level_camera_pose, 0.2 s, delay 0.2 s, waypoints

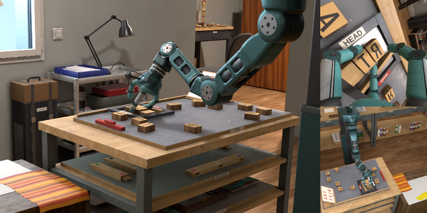R -77 430 1979, -43 79 43, 34 -30 89, 59, tips 0 -36 153, 37 21 152, -31 18 152. Base. Camera 1347, 1 22 98, 100 -3 0
R481608745457579543534470589059t500500500i500500500m500500500 B500500500

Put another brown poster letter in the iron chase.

R481608745457580543534470589079t500481498m487507499
